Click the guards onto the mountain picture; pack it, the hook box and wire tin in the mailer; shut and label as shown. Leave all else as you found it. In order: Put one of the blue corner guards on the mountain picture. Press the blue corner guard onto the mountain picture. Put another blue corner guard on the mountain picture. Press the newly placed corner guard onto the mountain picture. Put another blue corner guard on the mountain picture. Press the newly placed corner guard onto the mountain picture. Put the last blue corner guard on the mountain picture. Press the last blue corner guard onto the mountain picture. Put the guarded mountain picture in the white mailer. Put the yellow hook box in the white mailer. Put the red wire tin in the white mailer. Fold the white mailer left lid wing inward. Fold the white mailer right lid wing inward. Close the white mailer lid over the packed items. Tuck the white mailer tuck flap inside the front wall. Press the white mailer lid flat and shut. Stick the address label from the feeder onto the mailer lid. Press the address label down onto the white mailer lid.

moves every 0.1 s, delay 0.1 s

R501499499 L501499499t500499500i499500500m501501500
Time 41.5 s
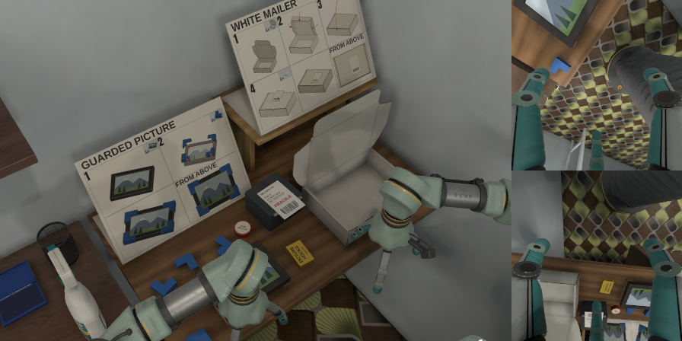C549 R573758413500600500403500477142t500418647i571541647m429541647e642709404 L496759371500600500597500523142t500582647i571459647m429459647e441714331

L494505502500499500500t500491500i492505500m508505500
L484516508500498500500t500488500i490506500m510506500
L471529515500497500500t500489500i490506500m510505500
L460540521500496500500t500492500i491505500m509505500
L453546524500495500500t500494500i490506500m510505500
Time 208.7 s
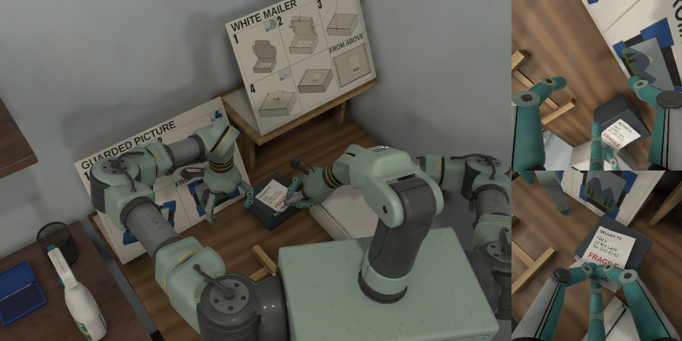C549 R524777470438577517559532574000t500493646i502503644m491505646e628722439 L481773464500600500448500586100t500558647i550471647m450471647e435696413

R493479507
R492475508
R492472508
R493470508
R494468507
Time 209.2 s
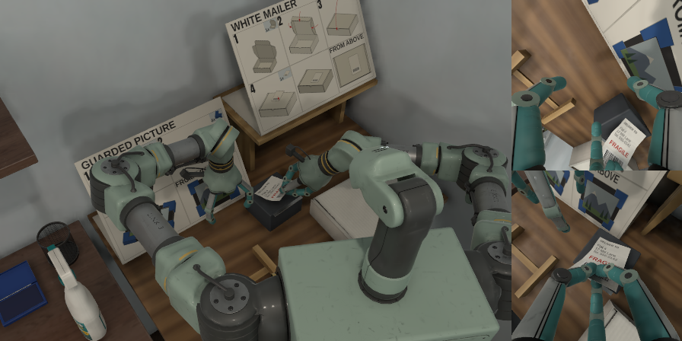C549 R521768474438577517559532574000t500493646i503503644m491505646e625717441 L481773464500600500448500586100t500558647i550471647m450471647e435696413

R496467505
R497467503
R498471501
R499477499
hold
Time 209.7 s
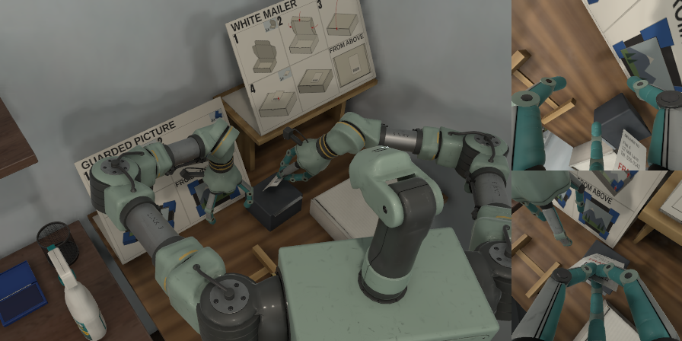C549 R519756476438577517559532574000t500493646i503503644m491505646e623710444 L481773464500600500448500586100t500558647i550471647m450471647e435696413

hold
R501496499
hold
hold
hold
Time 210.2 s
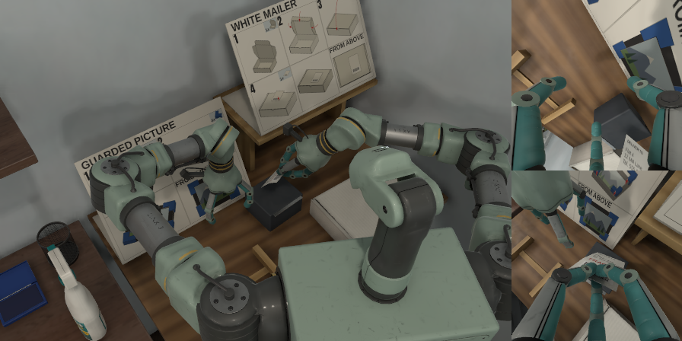C549 R519754476438577516559532574000t500493646i503503644m491505646e623708444 L481773464500600500448500586100t500558647i550471647m450471647e435696413

R518498500497504502500
R536497502493508505500
R555497504489512507500
R565496504486514509500
R570496504484514509500
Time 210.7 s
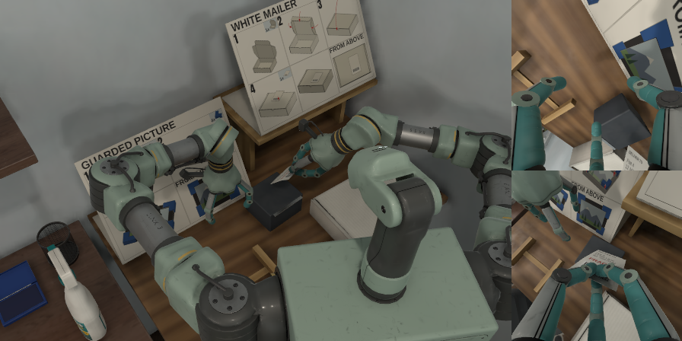C549 R530753477436575516564540566000t500493646i503503644m491505646e631709442 L481773464500600500448500586100t500558647i550471647m450471647e435696413

R571496505484515510500
R570495505484514510500
R570496505483515510500
R570495505483514509500
R570496505483514509500
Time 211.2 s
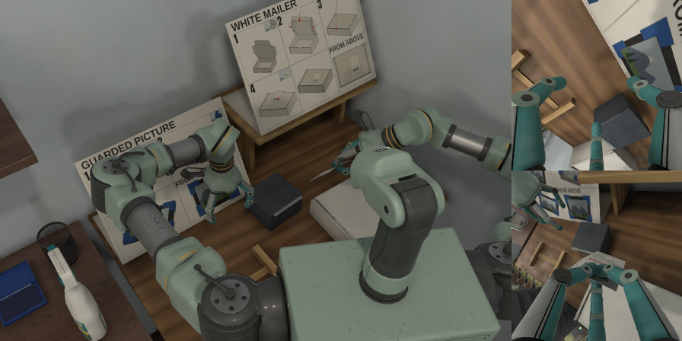C549 R557752479429569514568561541000t500493646i503503644m491505646e653711429 L481773464500600500448500586100t500558647i550471647m450471647e435696413

R565496504484512508500
R557497504487510507500
R538500502491507505500
R520505501
R507507500
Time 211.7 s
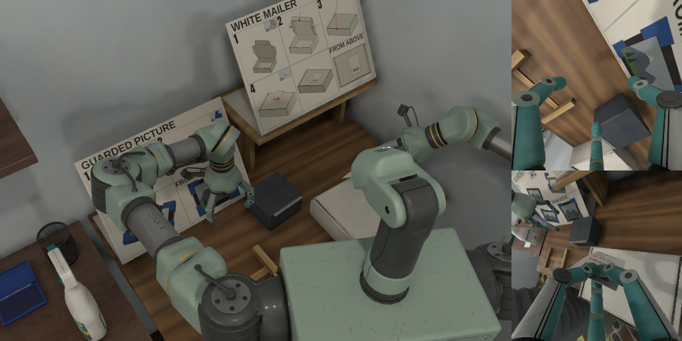C549 R580751482425565512566573519000t500493646i503503644m491505646e666711418 L482773464500600500448500586100t500558647i550471647m450471647e435696413

R501507499
hold
R499503498
hold
hold
